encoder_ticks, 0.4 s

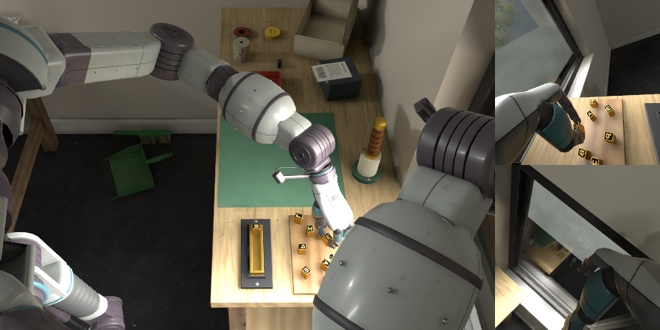R joints 97 48 -60 94 -114 92 -141, 756 -277 590, 0 0 -100, 100 0 0, 119, tips 21 -14 152, 30 130 154, 6 130 155. L joints 62 37 -74 92 72 -49 -15, 671 34 81, 0 -1 -100, -45 89 0, 4, tips 21 -41 153, 24 -75 154, 9 -56 78. Torso joints 567. Base. Camera 344 -610 1244, 12 61 -78, 98 -18 1
3152,2597,1361,3113,755,3090,438,119,21,-14,152,30,130,154,6,130,155,2759,2469,1211,3089,2869,1492,1873,4,21,-41,153,24,-75,154,9,-56,78,567,0,0,2048

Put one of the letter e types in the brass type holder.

3152,2597,1361,3113,755,3090,438,119,21,-14,152,30,130,154,6,130,155,2761,2470,1211,3090,2872,1489,1873,0,24,-63,145,28,-54,147,9,-56,78,566,0,0,2048
